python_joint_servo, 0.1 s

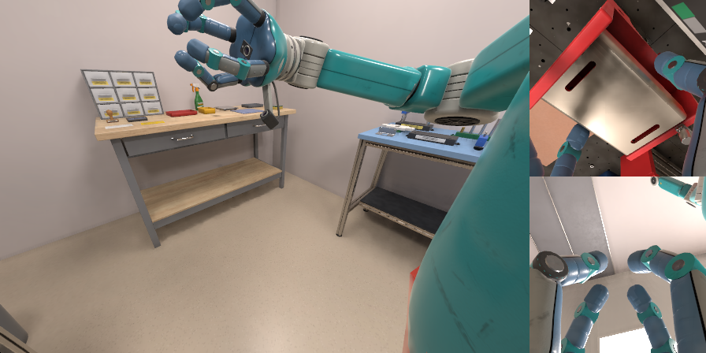R joints 20 67 -19 122 -26 49 69, 345 -171 1157, -3 100 4, -57 -5 82, 26, tips 0 -20 123, 19 0 123, 0 20 123, -20 0 123. L joints 76 127 -115 63 -56 73 26, 87 821 1044, -1 1 -100, 10 99 1, 74, tips 0 43 123, 95 0 109, 0 -44 123, -95 0 109. Torso joints 494. Base. Head -46 28. Camera 140 -65 1117, 62 -64 -46, -72 -70 0
right.servo_j([0.341, 1.161, -0.325, 2.131, -0.446, 0.848, 1.209])
right.gripper.move(0.026)
right.move_thumb(0.000, -0.020, 0.123)
right.move_index(0.019, 0.000, 0.123)
right.move_middle(0.000, 0.020, 0.123)
right.move_ring(-0.020, 0.000, 0.123)
left.servo_j([1.325, 2.209, -2.002, 1.094, -0.974, 1.275, 0.448])
left.gripper.move(0.074)
left.move_thumb(0.000, 0.043, 0.123)
left.move_index(0.095, 0.000, 0.109)
left.move_middle(0.000, -0.044, 0.123)
left.move_ring(-0.095, 0.000, 0.109)
torso.move(0.494)
base.move(0.000, 0.000, 0.000)
head.move(-0.799, 0.480)

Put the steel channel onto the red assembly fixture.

right.servo_j([0.340, 1.162, -0.323, 2.132, -0.445, 0.849, 1.209])
right.gripper.move(0.027)
left.servo_j([1.318, 2.233, -1.925, 1.091, -1.016, 1.339, 0.460])
left.move_index(0.096, 0.000, 0.108)
left.move_ring(-0.096, 0.000, 0.108)
